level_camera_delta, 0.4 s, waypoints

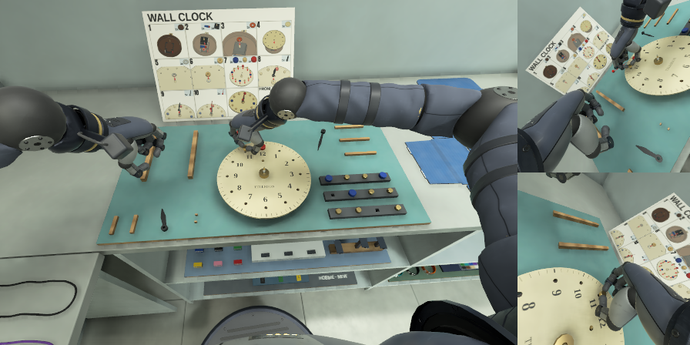R -34 460 419, 0 100 -1, -76 1 65, 2, tips 18 34 106, 18 57 108, 7 45 63, -10 43 56, -22 42 51. L -220 378 305, 0 100 0, -36 0 -93, 11, tips 17 -29 107, 18 -65 108, 7 -44 74, -10 -41 66, -21 -39 60. Camera 518, 0 80 60, 100 0 0

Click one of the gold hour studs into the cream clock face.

R500502500500500500499t500510495i502489493m500500500r500500500l500500500 L500500500500500500501t501500500i500500500m500500500r500500500l500500500
